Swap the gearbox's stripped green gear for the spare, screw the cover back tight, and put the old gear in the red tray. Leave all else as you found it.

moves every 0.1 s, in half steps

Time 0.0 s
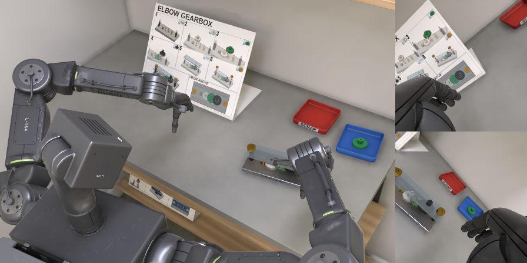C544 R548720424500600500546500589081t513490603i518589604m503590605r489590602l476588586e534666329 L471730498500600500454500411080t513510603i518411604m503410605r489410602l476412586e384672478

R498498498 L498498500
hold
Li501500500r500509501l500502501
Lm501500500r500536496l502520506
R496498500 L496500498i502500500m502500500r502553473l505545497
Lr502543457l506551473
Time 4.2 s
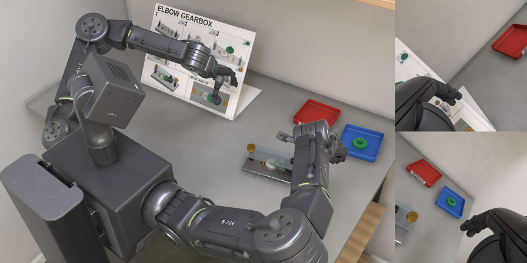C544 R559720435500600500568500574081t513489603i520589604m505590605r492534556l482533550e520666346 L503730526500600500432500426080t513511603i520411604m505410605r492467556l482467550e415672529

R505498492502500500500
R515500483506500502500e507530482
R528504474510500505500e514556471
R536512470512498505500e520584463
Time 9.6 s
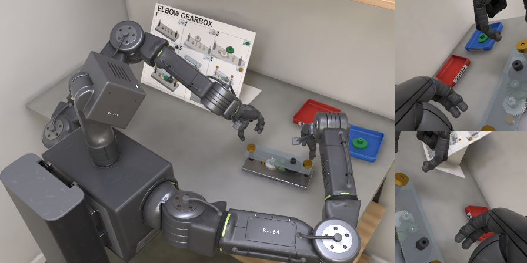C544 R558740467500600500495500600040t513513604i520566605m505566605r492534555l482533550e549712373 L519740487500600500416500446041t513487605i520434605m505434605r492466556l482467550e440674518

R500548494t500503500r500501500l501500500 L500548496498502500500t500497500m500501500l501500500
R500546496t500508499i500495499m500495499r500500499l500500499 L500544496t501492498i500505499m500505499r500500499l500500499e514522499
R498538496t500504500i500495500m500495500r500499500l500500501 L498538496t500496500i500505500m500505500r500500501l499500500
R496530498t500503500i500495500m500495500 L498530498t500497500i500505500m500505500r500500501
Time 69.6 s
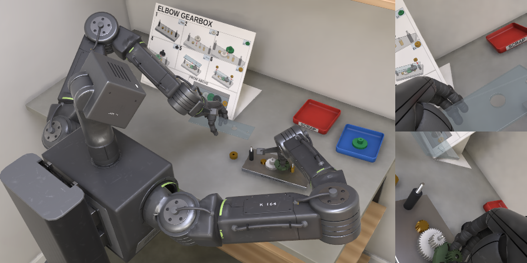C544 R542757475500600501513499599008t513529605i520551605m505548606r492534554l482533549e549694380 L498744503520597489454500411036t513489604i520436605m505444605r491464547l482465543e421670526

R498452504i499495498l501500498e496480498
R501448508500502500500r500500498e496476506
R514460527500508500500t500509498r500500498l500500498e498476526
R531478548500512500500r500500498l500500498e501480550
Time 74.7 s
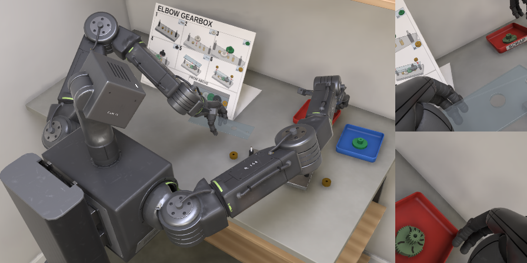C544 R588752516502600501557498582027t513519604i520559605m505559605r492533555l482533550e542699429 L497744503520597489454500411036t513489604i520436605m505444605r491464547l482465543e421670526

R578492409498524504500e521494455
R572498415500520502500
R559506428500514502500
R542514447500508500500
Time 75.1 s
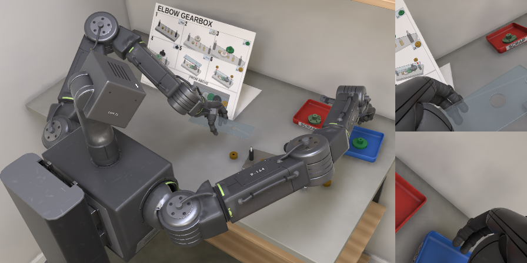C544 R601752501500600501567499574027t513519604i520559605m505559605r492533555l482533550e546699419 L498744503520597489454500411036t513489604i520436605m505444605r491464547l482465543e421670526

R524514468
R511508485
Lt499488498i499505500m500505498
hold
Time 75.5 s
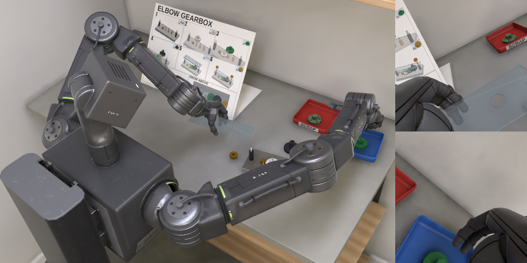C544 R605754497500600500568499573027t513519604i520559605m505559605r492533555l482533550e547700418 L498744503520597489454500411036t512489604i520436605m505444605r491464547l482465543e421670526

hold
hold
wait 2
R494498500
Lt502489499m500505499
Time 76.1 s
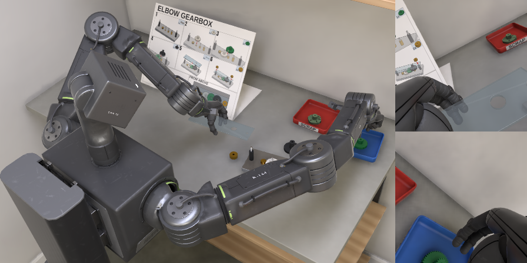C544 R605754497500600500569500573027t513519604i520559605m505559605r492533555l482533550e547700418 L498744503520597489454500411035t511488604i519436605m505444604r491464547l482465543e421670526

hold
hold
R498510500
R498524500498500500500t500503500i500498500m500497500
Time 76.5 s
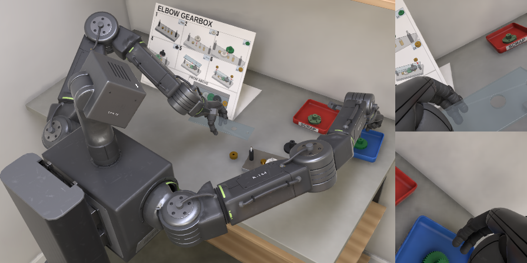C544 R605755497500600500569499573027t513519604i520559605m505559605r492533555l482533550e547701418 L498744503520597489454500411035t512488604i519436605m506444605r491464547l482465543e421670526

R498534498t500505500i500496500m500495500
R498534498m500495500
R498530498t500504500i500496500m500495500
R496526500t500504500i500496500m500495500
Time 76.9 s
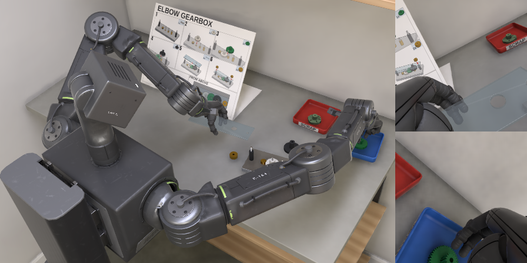C544 R605761497500600499569500573018t513524604i520555605m505554605r492533555l482533550e546704419 L498744503520597489454500411035t512488604i519436605m506444605r491464547l482465543e421670526

R496516500i500496500m500495500
Rt499504500i500496500m500495500
Rt499504500i500496500m500495500
Rt499500500i500495500m500499500
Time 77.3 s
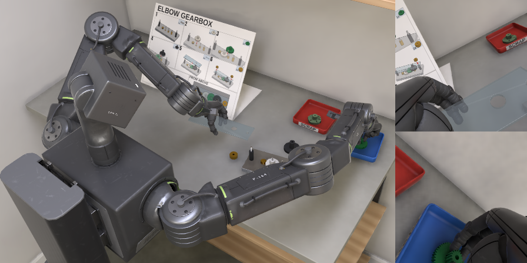C544 R605763497500600499568500573010t513527605i520550605m505549606r492533555l482533550e546705419 L498744503520597489454500411035t512488604i519436605m506444605r491464547l482465543e421670526

Rt500503499i499499500m500498499
R496496498t501508498i499498499m500496498r500500499l501500499
R496486498t502513496i499497498m500495497r500500497l501500498
R496470498t501510497i499497499m500496498
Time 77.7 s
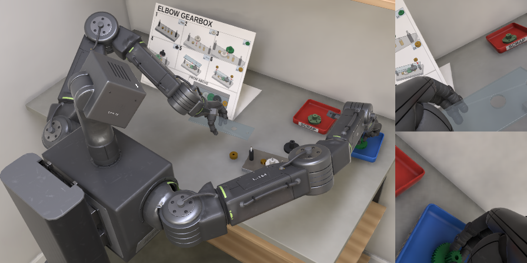C544 R605763497500600499568500573008t513528605i520550605m505548605r492534554l482533549e546705419 L498744503520597489454500411035t512488604i519436605m506444605r491464547l482465543e421670526

R486450495500498500500i499496499m500495498l501500498e503470490
R473440490500494500500r500500498l500500498e506456474
R443452480500484500500i499494498r500500498
R416470470500476502500
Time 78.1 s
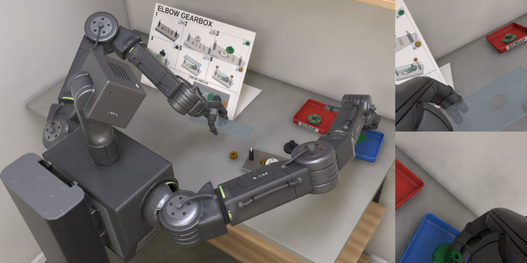C544 R601754495501600500566500575008t513528604i520550606m506548606r492533551l482533546e548698414 L498744503520597489454500411035t512488604i519436605m506444605r491464547l482465543e421670526

R394484463500468502500t500510497m499494497r500500498l500501498
R386490460500466502500t501512496i499494498r500500498
R384492460500466502500m500494497r500500498l500501498e505480424
R384492460498466502500r499501498
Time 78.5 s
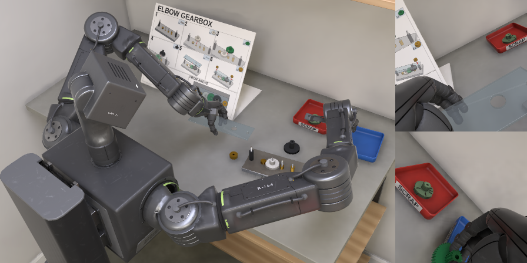C544 R582752489501600500550500587008t513529604i520550605m505547605r492533549l482534544e550693398 L498744503520597489454500411035t512488604i519436605m506444605r491464547l482465543e421670526

R382490462498466502500l500501499
R382490460498464502500l500501499
R384492460498464502500
R386492460498466502500r500501499e497500458
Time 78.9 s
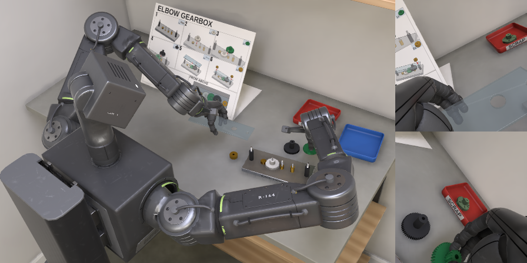C544 R561751482501600499530500595008t513528604i520550605m506548605r491534548l482535543e550692386 L498744503520597489454500411035t512488604i519436605m506444605r491464547l482465543e421670526

R396494465500470502500e496498466
R410494470500474502500e496496474
R429496477
R449496485498492502500
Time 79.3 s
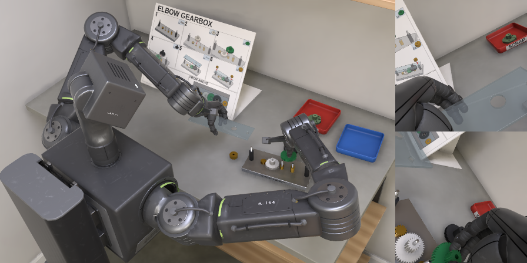C544 R545750477501600500515500599008t513528604i520550605m506548605r491535547l482535543e549691380 L498744503520597489454500411035t512488604i519436605m506444605r491464547l482465543e421670526

R468498492
hold
hold
hold
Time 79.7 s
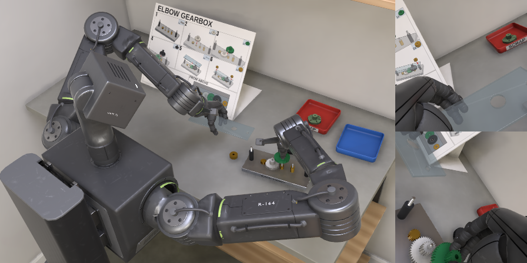C544 R542750476501600499514501599008t513528604i520550605m506548605r491535547l482535543e549691380 L498744503520597489454500411035t512488604i519436605m506444605r491464547l482465543e421670526

R498498498
hold
R498500498504500500500
R498502498508500501500
R498506496508500499500 Lt502489499i500506499
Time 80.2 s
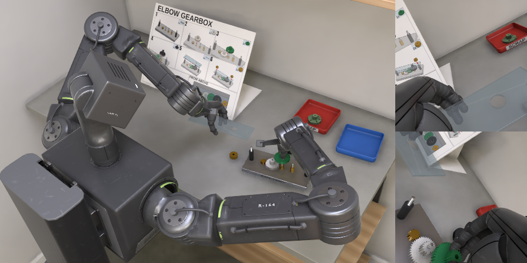C544 R542750475500600502514498599008t513528604i520550605m506548605r491535547l482535543e549692379 L498744503520597489454500411035t512488604i519436605m506444605r491464547l482465543e421670526

R498508496
R498510498
R498510500
R498510500
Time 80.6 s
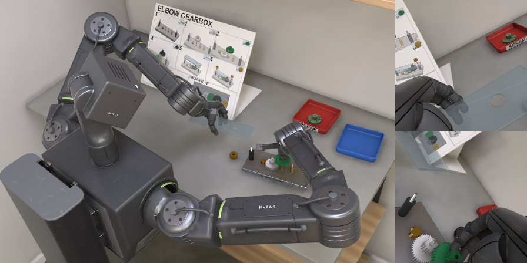C544 R542752475501600503513497599008t513528604i520550605m506548605r491535547l482535543e549693378 L498744503520597489454500411035t513488604i520436605m506444605r491464547l482465543e421670526

R498510500
R498510500
R498510500
R498510500
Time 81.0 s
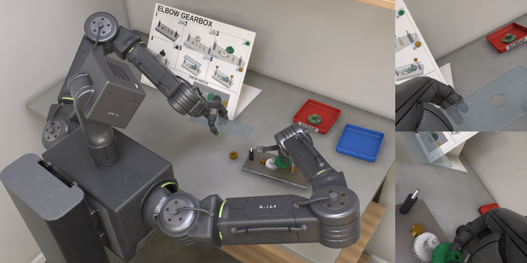C544 R542754475501600503514497599008t513528604i520550605m506548605r491535547l482535543e549694378 L498744503520597489454500411035t513488604i520436605m506444605r491464547l482465543e421670526

R498510500
R498510500
R498510500
R498510500
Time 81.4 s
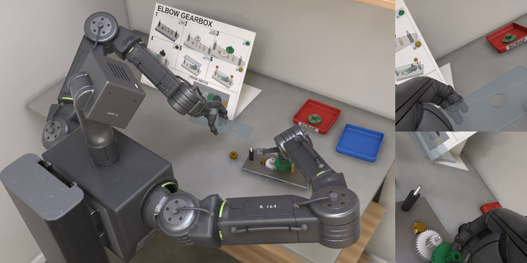C544 R542756475501600503513497599008t513528604i520550605m506548605r491535547l482535543e549695379 L498744503520597489454500411035t513488604i520436605m506444605r491464547l482465543e421670526

R498510500
R498508500
hold
Rt500510497m499495498r500501500
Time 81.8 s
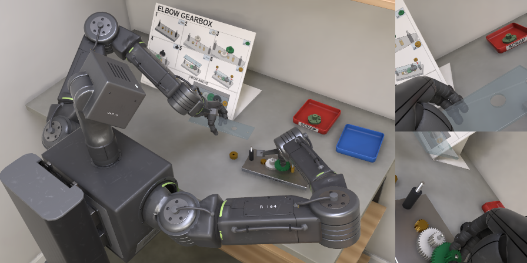C544 R542758475501600503513497599008t513528604i520550605m506548605r492535547l482535543e549695379 L498744503520597489454500411035t513488604i520436605m506444605r491464547l482465543e421670526

Rt500508498i499495499m499496499 Lt500489500
hold
hold
R498500500502498500500t500505499i500498499m500498499
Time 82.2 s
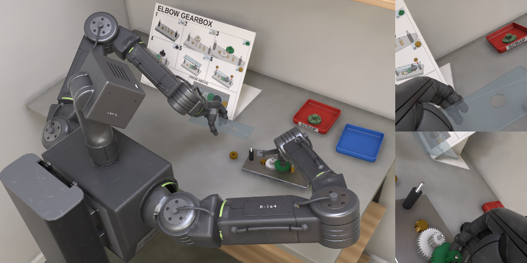C544 R542758475501600503513497599008t513528605i520550606m505547606r492536547l482535543e549695379 L498744503520597489454500411036t513489604i520436605m506444605r491464547l482465543e421670526

Rt500501500i500500499m500500499
Rt500499500i500501500m500501500
R498496498t500499500i500502500m500502500
R498484498498502500500t500498499i500503500m500503500
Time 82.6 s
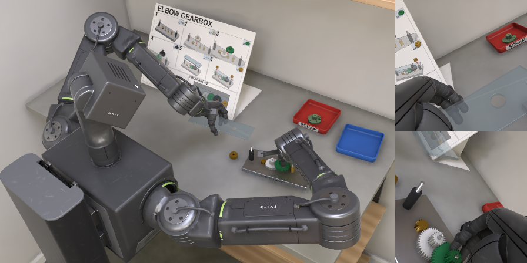C544 R542758475501600504513496599012t513526605i521552605m505549606r492536547l482535543e549696379 L498744503520597489454500411036t513489604i520436605m506444605r491464547l482465543e421670526

R498468502t500497500i500503500m500503500
R503456512t500493500i500507500m500510500r500498502l500500501
R510452529r500497503l500498504e498472524
R524466556t500496500r500499505l500499503
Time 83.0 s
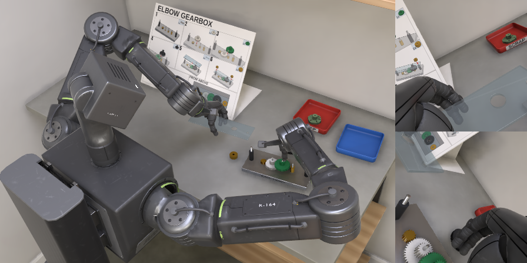C544 R544750478501600503513497599026t513520605i521558605m505558606r492533550l482534545e549693380 L498744503520597489454500411036t513489604i520436605m506444605r491464547l482465543e421670526

R537484579r500500504
R540502591r500500503l500500501
R538514587i499500500l500500501
R528518564r500500502l500500501
